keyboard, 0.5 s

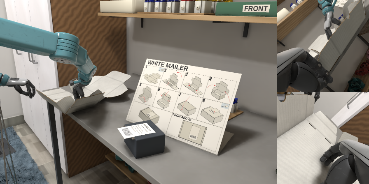R -302 452 1123, 4 100 3, -60 0 80, 60, tips 15 9 125, 21 84 125, 5 84 125. L -586 448 1182, 42 88 20, -86 46 -22, 0, tips 13 -47 119, 24 -42 123, 3 -51 126. Base. Camera 1269, 1 33 94, 100 -2 0

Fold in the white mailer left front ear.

R> x23 thumb 3 11 -2 index 0 -14 -1 middle 0 -6 0 L> a2 f9 s19 i3 q2 l2 thumb -4 19 11 index 3 -13 8 middle -1 -7 5
